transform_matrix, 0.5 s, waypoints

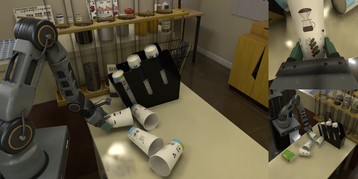R 351 244 894, 64 5 -77, 8 -100 0, 63. Base. Camera 394 -539 1567, 10 84 -54, 99 -14 -3
matrix: 0.767 0.078 0.637 0.351 0.059 -0.997 0.051 0.244 0.639 -0.001 -0.769 0.894; gripper: 0.063
base: 0.000 0.000 0.000

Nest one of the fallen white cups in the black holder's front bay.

matrix: 0.882 0.054 0.468 0.347 -0.059 -0.973 0.223 0.246 0.468 -0.225 -0.855 0.944; gripper: 0.059
